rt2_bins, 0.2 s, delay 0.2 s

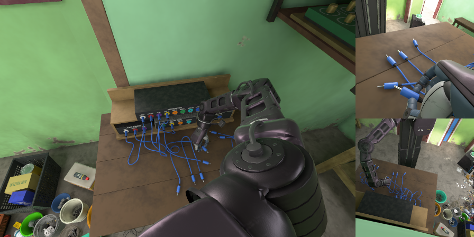R 278 -358 47, -40 -8 -91, 3 99 -10, 2, tips 15 28 90, 15 48 91, 5 38 53, -9 35 47, -18 35 43. Base. Head -41 54. Camera 106 -52 744, 45 -38 -81, -65 -76 0

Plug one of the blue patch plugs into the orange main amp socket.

0 133 130 131 122 130 79 255 128 128 128 128 128 128 128 128 128 128 128 128 128 128 128 128 128 128 128 128
